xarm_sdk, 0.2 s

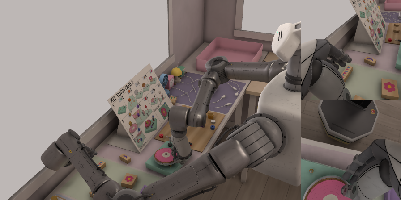R 489 18 97, 60 -14 -79, -77 18 -62, 9, tips 16 38 134, 25 63 136, 7 63 135, -11 43 71. L 676 314 166, -29 -42 -86, -74 67 -8, 104, tips 9 10 133, 25 -112 135, 7 -113 135, -11 -113 131. Base. Camera -202 1037 1114, 53 -67 -51, -80 -60 -5
right.set_servo_cartesian([488.6, 18.5, 97.1, -142.0, 0.0, -103.5])
right.set_gripper_position(74)
right.move_thumb(16.4, 37.8, 134.3)
right.move_index(25.4, 62.9, 135.8)
right.move_middle(7.0, 63.1, 135.0)
right.move_ring(-11.0, 43.4, 70.6)
left.set_servo_cartesian([676.1, 313.6, 166.1, -175.0, -30.2, -134.9])
left.set_gripper_position(850)
left.move_thumb(8.8, 9.9, 133.1)
left.move_index(24.9, -112.5, 134.8)
left.move_middle(6.5, -112.5, 135.3)
left.move_ring(-11.4, -113.3, 131.3)
base.move(0.0, 0.0, 0.0)

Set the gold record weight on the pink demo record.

right.set_servo_cartesian([486.2, 18.4, 106.6, -142.4, 0.0, -103.6])
right.set_gripper_position(78)
right.move_thumb(16.3, 37.2, 134.4)
right.move_index(25.8, 63.5, 135.8)
right.move_middle(7.1, 63.5, 135.0)
right.move_ring(-11.0, 43.4, 70.3)
left.set_servo_cartesian([676.1, 313.5, 166.2, -175.1, -30.2, -134.9])
base.move(0.0, -0.1, 0.0)
